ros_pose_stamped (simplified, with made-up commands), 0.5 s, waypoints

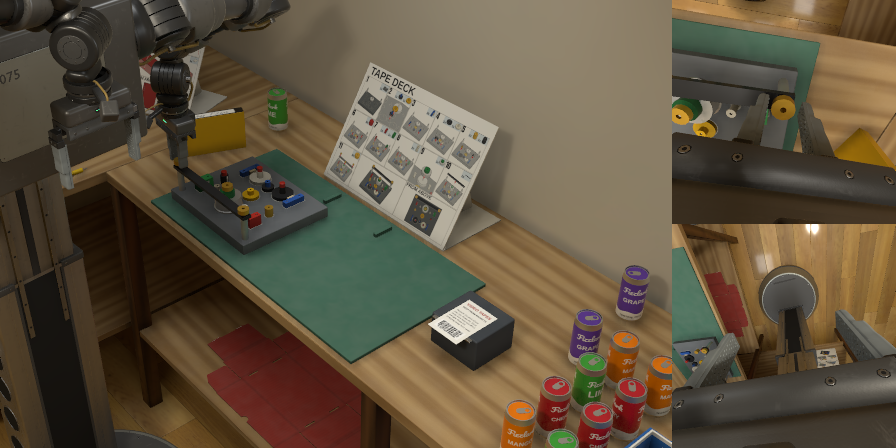R 316 -30 534, 0 0 -100, 0 -100 0, 110. L -192 453 125, 0 0 -100, -99 16 0, 34. Base. Camera 1506 -687 1335, -59 57 -57, 70 72 0
right_pose: {position: {x: 0.3156, y: -0.0296, z: 0.5343}, orientation: {x: -1.000, y: 0.001, z: 0.000, w: 0.000}}
right_gripper: {position: 0.1100}
left_pose: {position: {x: -0.1921, y: 0.4529, z: 0.1248}, orientation: {x: 0.648, y: -0.762, z: -0.001, w: 0.002}}
left_gripper: {position: 0.0343}
base: {forward: 0.0000, left: 0.0000, turn_left: 0.000}

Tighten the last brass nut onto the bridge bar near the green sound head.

right_pose: {position: {x: 0.3156, y: -0.0297, z: 0.5343}, orientation: {x: -1.000, y: 0.000, z: 0.000, w: 0.000}}
left_pose: {position: {x: -0.1916, y: 0.4523, z: 0.1247}, orientation: {x: 0.747, y: -0.664, z: -0.001, w: 0.002}}
base: {forward: 0.0000, left: 0.0003, turn_left: 0.000}
